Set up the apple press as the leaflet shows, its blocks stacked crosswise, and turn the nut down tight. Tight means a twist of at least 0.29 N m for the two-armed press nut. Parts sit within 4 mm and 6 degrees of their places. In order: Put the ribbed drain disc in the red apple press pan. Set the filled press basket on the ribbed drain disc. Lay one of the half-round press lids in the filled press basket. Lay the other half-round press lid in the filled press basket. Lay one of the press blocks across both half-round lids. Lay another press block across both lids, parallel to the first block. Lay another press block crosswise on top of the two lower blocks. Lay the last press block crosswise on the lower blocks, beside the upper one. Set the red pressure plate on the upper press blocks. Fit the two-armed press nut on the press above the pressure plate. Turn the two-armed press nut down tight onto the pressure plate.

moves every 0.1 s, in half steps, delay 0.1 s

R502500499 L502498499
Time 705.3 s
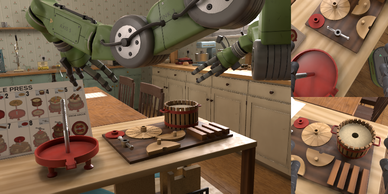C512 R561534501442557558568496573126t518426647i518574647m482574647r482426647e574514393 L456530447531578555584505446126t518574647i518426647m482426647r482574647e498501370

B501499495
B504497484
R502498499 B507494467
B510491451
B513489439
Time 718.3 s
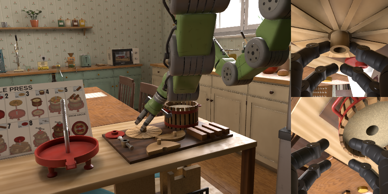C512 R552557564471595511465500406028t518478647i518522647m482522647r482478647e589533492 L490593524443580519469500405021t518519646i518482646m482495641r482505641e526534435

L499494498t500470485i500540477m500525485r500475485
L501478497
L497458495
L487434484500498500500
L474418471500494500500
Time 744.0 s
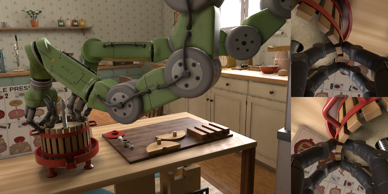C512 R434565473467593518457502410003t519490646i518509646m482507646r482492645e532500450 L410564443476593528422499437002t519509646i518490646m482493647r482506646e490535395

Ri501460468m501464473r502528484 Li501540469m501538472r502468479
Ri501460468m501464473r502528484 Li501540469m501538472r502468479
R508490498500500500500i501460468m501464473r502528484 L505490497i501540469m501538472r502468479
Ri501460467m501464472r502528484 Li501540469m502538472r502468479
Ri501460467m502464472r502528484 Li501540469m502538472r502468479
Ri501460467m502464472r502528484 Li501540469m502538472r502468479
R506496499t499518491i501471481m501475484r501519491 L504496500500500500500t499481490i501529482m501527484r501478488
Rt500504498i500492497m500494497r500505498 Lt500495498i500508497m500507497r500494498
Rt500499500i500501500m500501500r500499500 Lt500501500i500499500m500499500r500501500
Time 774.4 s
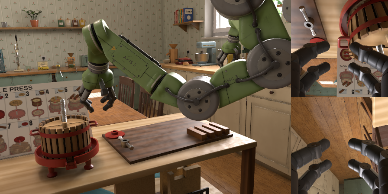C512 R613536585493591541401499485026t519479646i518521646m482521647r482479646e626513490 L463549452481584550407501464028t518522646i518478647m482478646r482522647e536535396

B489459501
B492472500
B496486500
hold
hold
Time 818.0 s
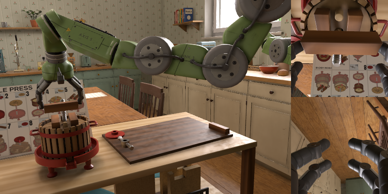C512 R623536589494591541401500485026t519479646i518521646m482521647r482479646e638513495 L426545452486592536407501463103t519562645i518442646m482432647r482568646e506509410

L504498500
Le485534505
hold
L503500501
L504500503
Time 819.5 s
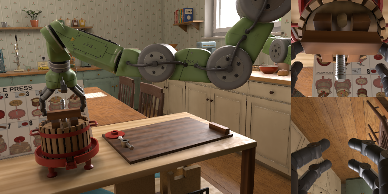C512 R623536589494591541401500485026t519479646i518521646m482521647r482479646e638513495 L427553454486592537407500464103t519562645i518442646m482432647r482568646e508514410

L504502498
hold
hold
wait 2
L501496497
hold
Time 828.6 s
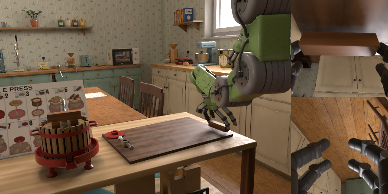C512 R624536590493591541401500485026t519479646i518521646m482521647r482479646e638513496 L581590521542588522453500588103t518559646i518440646m482432647r482568647e563538430

L426432473500482500500
L408444468500478500500
L397456465500474500500
L394462464500472500500
L393466462500472500500
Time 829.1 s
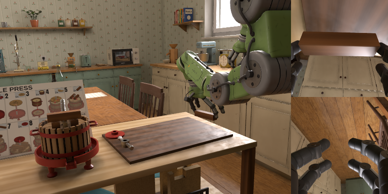C512 R624536589493591541401499485026t519479646i518521646m482521647r482479646e638513496 L560575514537588530437500578103t518559646i518440646m482432647r482568647e558535422

L396468463500472500500
L394470464500472500500
L394470464498472501500
L393472462498472501500
L393472462498472501500
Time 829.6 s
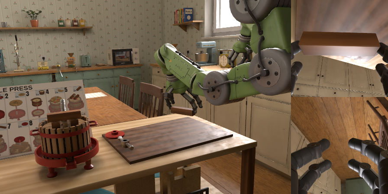C512 R624536590493591541401499485026t519479646i518521646m482521647r482479646e638513496 L533567506529588538420500560103t518559646i518440646m482432647r482568647e552532418

L394470464500472500500
L396470463501472502500
L394470464501472502500
L396472463499472503500
L396472463498472501500
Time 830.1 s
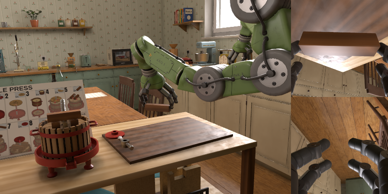C512 R624536589493591541401499485026t519479646i518521646m482521647r482479646e638513496 L505560497519588544408500538103t518559646i518440646m482432647r482568647e544528417

L396472463500472500500
L396472463500472500500
L396472463501472502500
L396470463499472503500
L396472463499472503500
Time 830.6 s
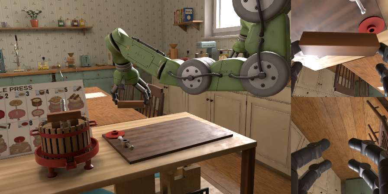C512 R624536589493591541401500485026t519479646i518521646m482521647r482479646e638513496 L478553488508588547401501515103t518559646i518440646m482432647r482568647e532523417

L396472463499472503500
L398472462501472502500
L398472462501470502500
L397474460501470502500
L395474461499472503500
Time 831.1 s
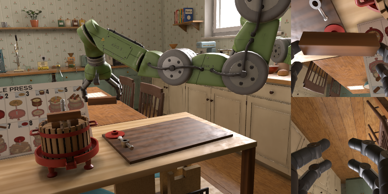C512 R624536589493591541401500485026t519479646i518521646m482521647r482479646e638513495 L450547479496588547401501490103t518559646i518440646m482432647r482568647e517515417

L397478460498472501500
L400484459499472503500
L408492457501472502500
L434504462501480502500
L460512471499486503500
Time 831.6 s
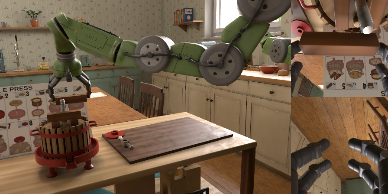C512 R623536589494591541401500485026t519479646i518521646m482521647r482479646e638513495 L424543469485588545406501467103t518559646i518440646m482432647r482568647e504507415

L486512485
L497502495
hold
hold
hold
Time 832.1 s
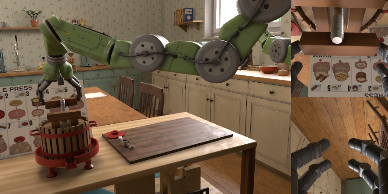C512 R624536589494591541401500485026t519479646i518521646m482521647r482479646e638513495 L421545466482588544407500463103t518559646i518440646m482432647r482568647e503508415

hold
L504498500
hold
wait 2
L503508501502500499500
L505520502
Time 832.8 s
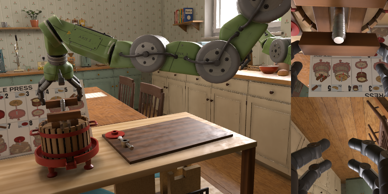C512 R624536589494591541401500485026t519479646i518521646m482521647r482479646e638513495 L421545466482588544407500463103t518559646i518440646m482432647r482568647e504508415

L504530500
L504532498
L502526499501500502500
L502516499
L502506499
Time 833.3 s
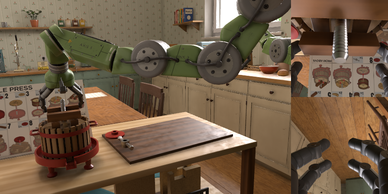C512 R623536589494591541401500485026t519479646i518521646m482521647r482479646e638513495 L421552467482588544407500463103t518559646i518440646m482432647r482568647e505512415

L504502498
Le492516502
hold
hold
hold
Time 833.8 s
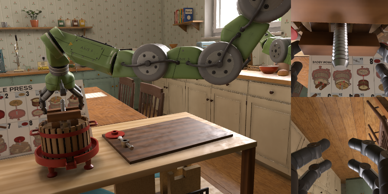C512 R623536589494591541401500485026t519479646i518521646m482521647r482479646e638513495 L421553467482588544407500463103t518559646i518440646m482432647r482568647e505514415

Lt500501501i500503501
Li500501500
Lt500499500i500499500
L502496499t500499500i500499500m500498500r500502500
L503480496t500501500i500498500m500497500r500503500
L504462494t500502500i500498500m500497500r500503500
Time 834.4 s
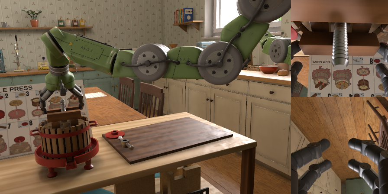C512 R624536589494591541401500485026t519479646i518521646m482521647r482479646e638513495 L421553467482588544407500463106t518561646i518438646m482430647r482570646e504513415

L504452491t500503500i500497500m500498500r500502500
L505456493t500504500i500495500m500501500r500499500
L504470495t500504500i500495500m500502500r500498500
L503488496t500503500i500497501m500503500r500496500
Lm500503500
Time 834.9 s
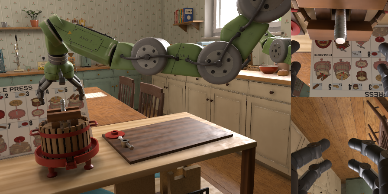C512 R624536589494591541401500485026t519479646i518521646m482521647r482479646e638513495 L422544465482588544407500463118t518566646i518432646m482430647r482570647e504509414

Le492506502
hold
hold
L513500516t500497501i500503500m500502500r500497500
L524502537498498501500t500492501i500509500m500507500r500491500
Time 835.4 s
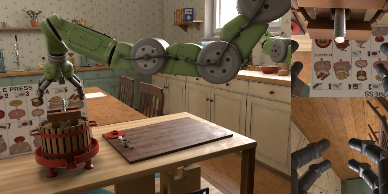C512 R623536589494591541401500485026t519479646i518521646m482521647r482479646e638513495 L422544466482588545407500463118t518567646i518433647m482433647r482567647e504510415

L540510565498494501500t500489500i500512500m500511499r500488500
L552520584498492501500t500491500i500512500m500511500r500488500
L560536591498492501500t500494500i500512500m500511500r500488500
L561546585500492500500t500495500i500512500m500512500r500488500
L563558580500492500500t500495500i500512500m500511500r500488500
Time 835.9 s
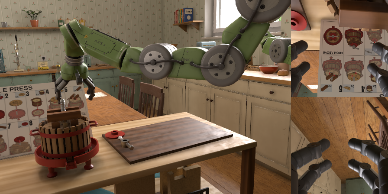C512 R624536590494591541401500485026t519479646i518521646m482521647r482479646e638513495 L435551486479588542410499457087t518554647i518451647m482450647r482549647e513516424

L561562576502492499500t500493500i500512500m500511500r500488500
L562566574502492499500t500492500i500512500m500512500r500488500
L560568570502492499500t500491500i500512500m500512500r500488500
L558572569500492500500t500491500i500512500m500512500r500489500
L555574568500492500500t500491500i500505500m500505500r500495500
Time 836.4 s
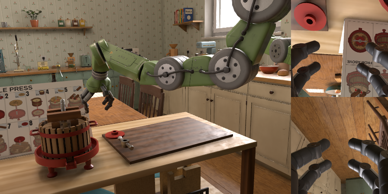C512 R624536589494591541401500485026t519479646i518521646m482521647r482479646e638513495 L448567504477588541413500451060t518543647i518467647m482465647r482533647e523525431

L551578564502492499500t500488500i500505500m500505500r500496500
L545576558502492499500t500488500m500504500
L531566543t500494498i500512497m500512497r500488497
L517548525t500498500i500501500m500502500r500499500
L505524509t500495499i500506499m500506499r500494499
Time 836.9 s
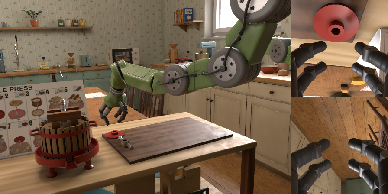C512 R624536590494591541401500485026t519479646i518521646m482521647r482479646e638513495 L459585518475589539416500446035t518529646i518477645m482476646r482523645e527529437

Lt500498501i500495501m500496501r500504501
hold
Lr500504501
L501498497500498500500
hold
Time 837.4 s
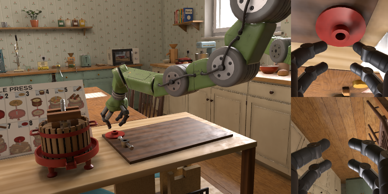C512 R624536589494591541401500485026t519479646i518521646m482521647r482479646e638513495 L459587519475588539416500446037t518527647i518473646m482473646r482526646e527530437

L500508500
L495522503
L493532504
L494532505
L497526504
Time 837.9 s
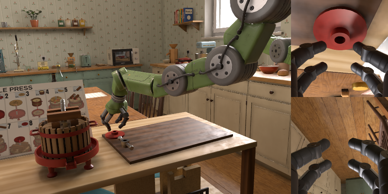C512 R624536589494591541401500485026t519479646i518521646m482521647r482479646e638513495 L458592520475589539416500446038t518527647i518473646m482473646r482527647e526530439

hold
L501500497501500502500
L501498497
hold
hold
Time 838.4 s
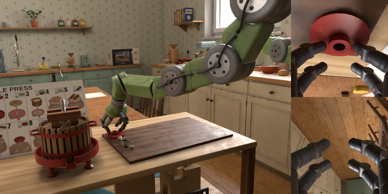C512 R624536589493591541401500485026t519479646i518521646m482521647r482479646e638513495 L458595521474588539416500446038t518527647i518473646m482473646r482527647e526530439

hold
hold
L500500496
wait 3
Lt500494500i500505500m500505500r500494500
Lt500488500i500510500m500511500r500489500
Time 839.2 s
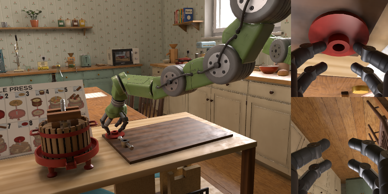C512 R624536589494591541401500485026t519479646i518521646m482521647r482479646e638513495 L457595520474588539416500446036t518526647i518474646m482474646r482526647e526530439

Lt500488500i500511500m500512500r500488500
Lt500498499i500503499m500502499r500497499
Lt500489494i500519492m500514493r500486493
Lt500478488i500533483m500526485r500473484
Lt500472485i500539478m500532481r500468480
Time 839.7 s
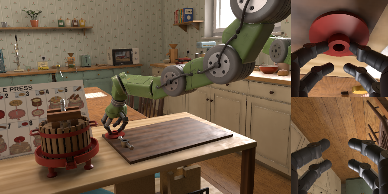C512 R624536590494591541401500485026t519479646i518521646m482521647r482479646e638513495 L457595520474588539416500446025t518520646i518478646m482493641r482506641e526530439

Lt500475488i500535482m500518490r500482489
Lt500480492i500529488m500511496r500489496
Lt500486496i500520494m500503501r500497501
Lm500503500r500497500
hold
Li500521493r500495498
L501488497
L501470497
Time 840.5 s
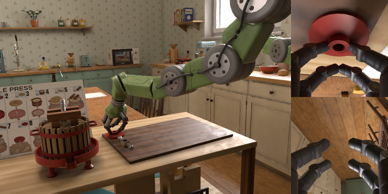C512 R624536589494591541401500485026t519479646i518521646m482521647r482479646e638513495 L457595520474588539416500446025t518519647i518478646m482493642r482506642e526530439

L495442491502498499500t500484494i500523491m500506497r500493497
L489414479500496500500t500481492i500527489m500510495r500490495
L482400460500494500500t500478490i500531486m500514492r500486492
L473400447500492500500t500476488i500535483m500517490r500483490
L466406437500490500500t500473486i500538480m500520488r500480487
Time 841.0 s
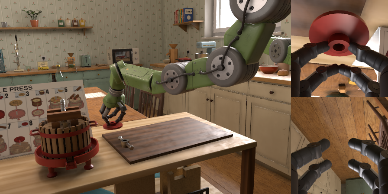C512 R624536590494591541401500485026t519479646i518521646m482521647r482479646e638513495 L455578515473588539418500443025t518519647i518478646m482494641r482505641e526527435

L460412431500488500500t500471485i500541477m500523486r500477485
L458416427500488500500
L458416422500488500500
L458418422499488498500
L457422421499488498500
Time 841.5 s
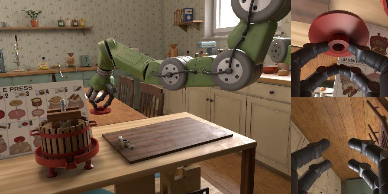C512 R624536590494591541401500485026t519479646i518521646m482521647r482479646e638513495 L445557498469588536424500435024t518518646i518478646m482494641r482504641e522521428

L456422419500488500500
L456426419498488501500
L456428417498488501500
L455434415500488500500
L453444412500486500500
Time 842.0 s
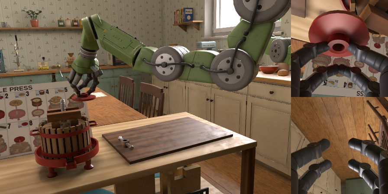C512 R624536589494591541401500485026t519479646i518521646m482521647r482479646e638513495 L433539477466588533431500428024t518518646i518478646m482494641r482504641e516513421

L452456410500486500500
L459476420500488500500
L471500443500492500500
L486512469
hold
